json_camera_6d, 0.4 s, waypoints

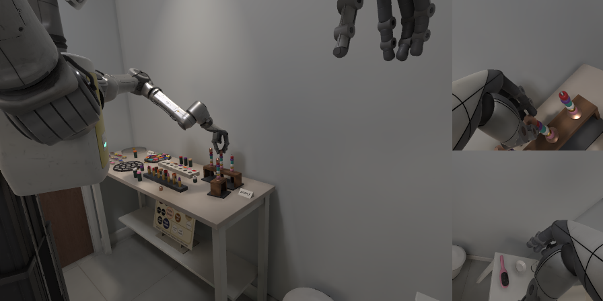R 198 -141 333, 2 96 27, 91 -13 40, 104, tips 9 -10 133, 25 112 135, 7 113 135, -11 113 131. L -28 1 1196, 3 97 26, -80 18 -57, 13, tips 16 -36 134, 26 -65 135, 6 -66 135, -11 -46 60. Base. Camera 1298, -2 -96 -27
{"right": {"position": [0.198, -0.141, 0.333], "rotation": [-0.416, -0.239, 0.877, 0.909, -0.133, 0.395], "gripper": 0.104, "thumb": [0.009, -0.010, 0.133], "index": [0.025, 0.112, 0.135], "middle": [0.007, 0.113, 0.135], "ring": [-0.011, 0.113, 0.131]}, "left": {"position": [-0.028, 0.001, 1.196], "rotation": [0.600, 0.192, -0.777, -0.799, 0.178, -0.574], "gripper": 0.013, "thumb": [0.016, -0.036, 0.134], "index": [0.026, -0.065, 0.135], "middle": [0.006, -0.066, 0.135], "ring": [-0.011, -0.046, 0.060]}, "base": [0.000, 0.000, 0.000]}

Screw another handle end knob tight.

{"right": {"position": [0.198, -0.141, 0.333], "rotation": [-0.416, -0.239, 0.877, 0.909, -0.133, 0.395], "gripper": 0.104, "thumb": [0.009, -0.010, 0.133], "index": [0.025, 0.112, 0.135], "middle": [0.007, 0.113, 0.135], "ring": [-0.011, 0.113, 0.131]}, "left": {"position": [-0.026, 0.001, 1.196], "rotation": [0.998, -0.008, -0.067, -0.062, 0.270, -0.961], "gripper": 0.021, "thumb": [0.016, -0.033, 0.134], "index": [0.026, -0.069, 0.135], "middle": [0.006, -0.069, 0.135], "ring": [-0.011, -0.046, 0.060]}, "base": [0.000, 0.000, 0.000]}
